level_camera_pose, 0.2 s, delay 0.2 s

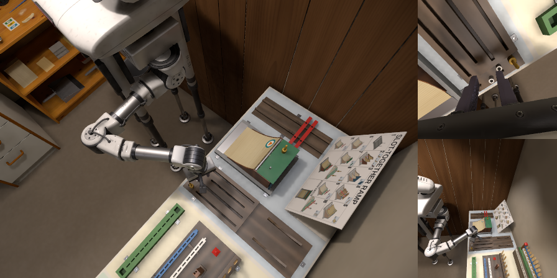R -117 1010 278, 1 100 0, -91 1 -42, 30. Base. Camera 1106, -8 91 40, 100 9 0
R471753319501600500409501458030 B500500500

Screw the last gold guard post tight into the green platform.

R456760316500600500433500425030
